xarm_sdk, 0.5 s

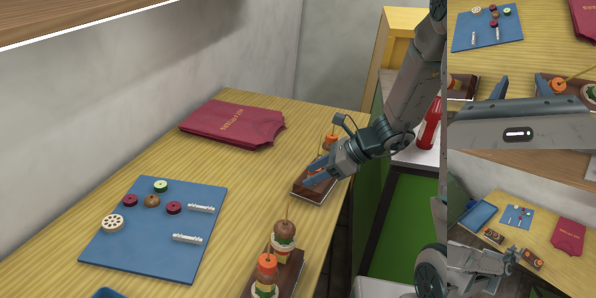R 268 -387 124, 71 -7 -70, -11 -99 -1, 57. Base. Camera 312 374 657, 20 -82 -53, -97 -23 0
arm.set_servo_cartesian([267.8, -387.1, 123.6, -179.6, -45.3, -6.6])
arm.set_gripper_position(441)
base.move(0.0, 0.0, 0.0)

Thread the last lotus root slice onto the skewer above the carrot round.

arm.set_servo_cartesian([365.3, -304.4, 126.5, -179.5, -45.3, 13.1])
arm.set_gripper_position(472)
